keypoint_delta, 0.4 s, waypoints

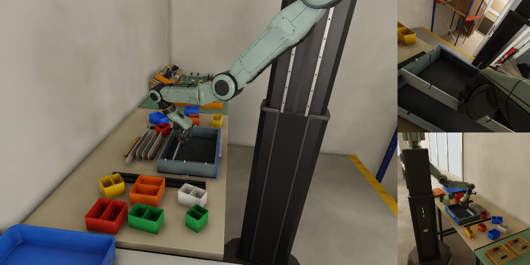R -63 577 1120, -10 99 13, 98 12 -16, 0, tips 19 46 149, 31 62 150, 8 63 149, -14 51 68. Base. Camera 653, 2 43 90, 100 -4 0

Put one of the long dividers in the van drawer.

R497506502505501497505500497t503517494i498491496m499494497r500499501 B500500500
